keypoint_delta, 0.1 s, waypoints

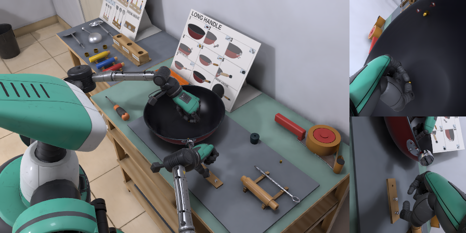R 45 900 704, 47 88 -2, 15 -6 99, 8, tips 18 31 106, 18 63 108, 6 43 74, -10 40 66, -22 39 59. L -11 924 958, 8 99 11, -84 1 55, 0, tips 17 -35 106, 19 -54 108, 7 -43 67, -10 -42 59, -22 -40 54. Base. Camera 952, -5 68 73, 100 8 0

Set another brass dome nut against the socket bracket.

R501501500t500500500i500500500m500500500r500499499l500500500 L496503518458499434458499434t501496499i501504498m500499499r500500500l500500500 B500500500
